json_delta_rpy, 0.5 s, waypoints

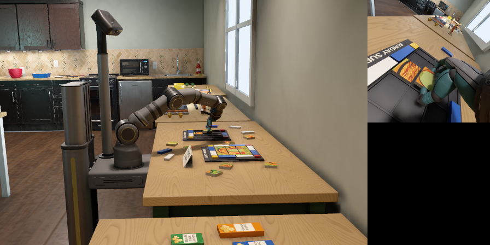R 465 360 25, -24 1 -97, 5 100 0, 28, tips 13 12 91, 13 68 91, 5 38 53. Base. Camera 256 -1680 476, 4 98 -19, 100 -4 -1

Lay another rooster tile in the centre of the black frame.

{"arm": {"position": {"x": -0.9, "y": -0.1, "z": -11.8}, "rotation": {"roll": -0.1, "pitch": 0.0, "yaw": 1.0}, "grip": 0.16, "thumb": {"thumb_x": 0.1, "thumb_y": 4.0, "thumb_z": -1.4}, "index": {"index_x": 0.8, "index_y": -5.9, "index_z": -1.3}, "middle": {"middle_x": 0.0, "middle_y": -0.5, "middle_z": 0.6}}}
